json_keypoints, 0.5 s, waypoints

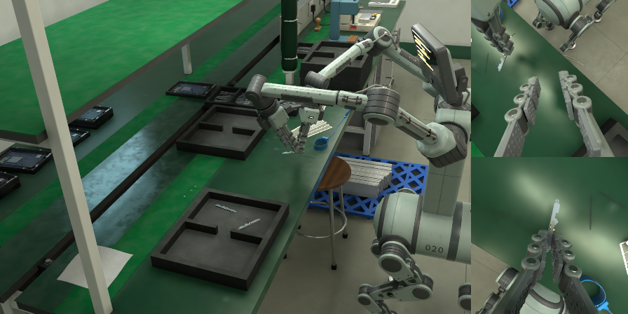R 539 191 59, 21 8 -97, 40 -92 0, 7. L 525 341 156, -28 -40 -87, -82 57 0, 30. Camera 106 1692 927, 36 -79 -50, -92 -38 -6
{"right": {"points": [513.7, 181.0, 175.7, 533.2, 203.6, 58.7, 544.0, 178.7, 58.8]}, "left": {"points": [558.1, 388.8, 260.5, 504.5, 355.3, 155.5, 545.6, 326.8, 155.6]}}

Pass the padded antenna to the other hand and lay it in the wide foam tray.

{"right": {"points": [515.5, 173.4, 199.5, 526.2, 201.2, 82.6, 543.8, 182.1, 82.5]}, "left": {"points": [599.6, 359.5, 254.2, 545.6, 320.7, 151.3, 587.8, 294.0, 151.3]}}
